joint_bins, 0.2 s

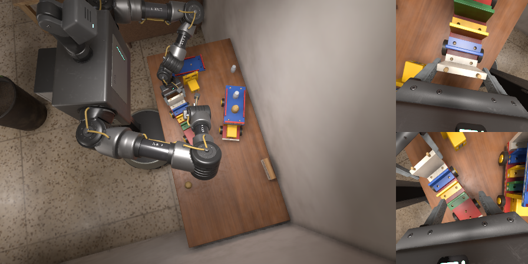R joints 95 22 -124 120 -39 -11 -92, 411 -78 193, -1 35 -94, 100 2 0, 76. L joints 74 12 -119 127 -55 -46 -52, 313 43 118, 15 -31 -94, -91 -42 -1, 95. Torso joints 881. Camera 402 -460 1310, 2 24 -97, 100 -7 0

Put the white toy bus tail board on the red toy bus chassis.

128 128 128 128 128 128 128 176 127 128 128 127 128 128 127 255 128
